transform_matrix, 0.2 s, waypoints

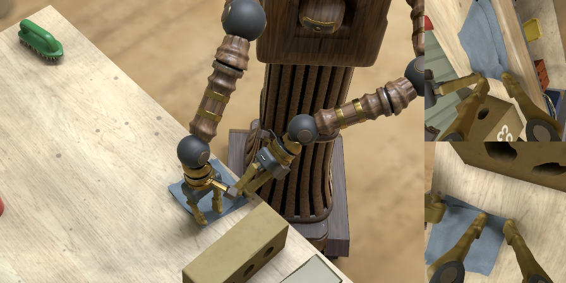R 599 -268 36, 17 17 -97, 71 -71 0, 33. L 531 -187 39, 38 -62 -68, -36 58 -73, 25. Camera 1375 -229 1422, -58 -2 -82, -5 100 1
right matrix: 0.686 0.708 0.170 0.599 0.686 -0.707 0.172 -0.268 0.242 -0.001 -0.970 0.036; gripper: 0.033
left matrix: -0.849 -0.363 0.384 0.531 -0.528 0.580 -0.621 -0.187 0.003 -0.730 -0.684 0.039; gripper: 0.025

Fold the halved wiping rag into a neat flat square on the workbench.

right matrix: 0.685 0.708 0.170 0.595 0.679 -0.706 0.204 -0.272 0.265 -0.024 -0.964 0.085; gripper: 0.053
left matrix: -0.849 -0.360 0.386 0.523 -0.528 0.577 -0.624 -0.173 0.002 -0.733 -0.680 0.080; gripper: 0.049
